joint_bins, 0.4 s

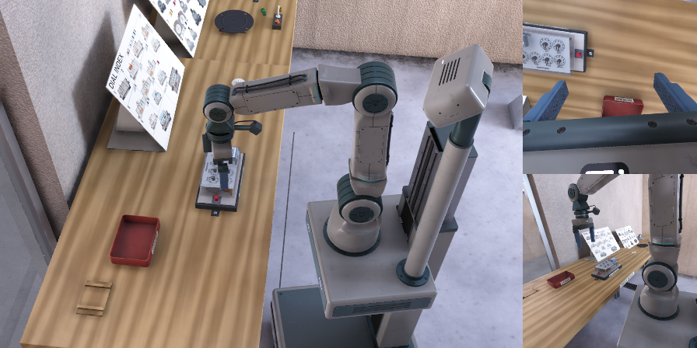R joints 8 -3 -2 109 0 73 -9, 420 -60 271, 0 0 -100, 0 100 0, 110. Torso joints 486. Base. Camera 468 1026 1489, -9 -65 -75, -99 12 2

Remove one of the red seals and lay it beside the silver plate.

128 128 128 128 128 128 128 255 128 137 128 104
